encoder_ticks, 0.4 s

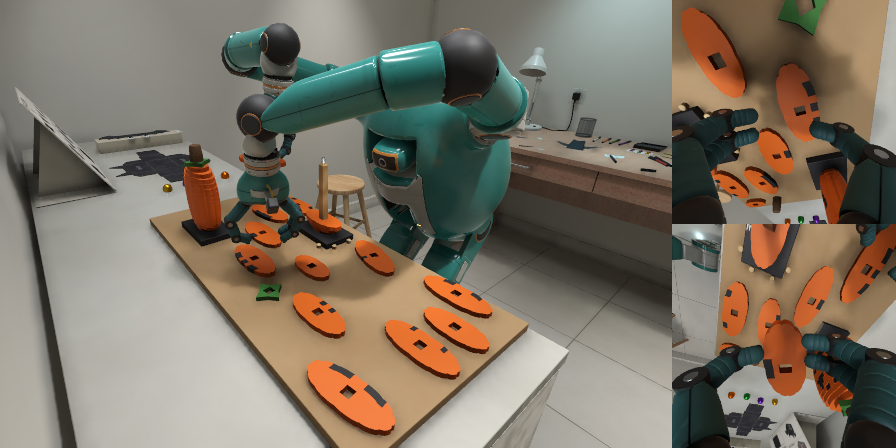R joints 127 49 -73 104 103 -102 59, 460 -62 970, 6 -14 -99, 91 41 0, 38, tips 0 -29 130, 12 25 130, -12 28 131. L joints 131 50 -104 84 -61 68 32, 560 69 867, -4 -13 -99, 93 -36 1, 51, tips 0 35 132, 12 -33 132, -12 -33 133. Torso joints 376. Base. Camera 853 632 1206, -57 -69 -44, -77 63 1
3495,2611,1219,3233,3218,889,2725,38,0,-29,130,12,25,130,-12,28,131,3543,2617,860,3009,1351,2817,2418,51,0,35,132,12,-33,132,-12,-33,133,376,0,0,2048

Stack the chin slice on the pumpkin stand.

3613,2500,1157,3108,3321,900,2951,24,0,-17,125,12,17,128,-12,18,127,3540,2606,819,2988,1344,2768,2623,51,0,35,132,12,-34,132,-12,-34,133,376,0,0,2048
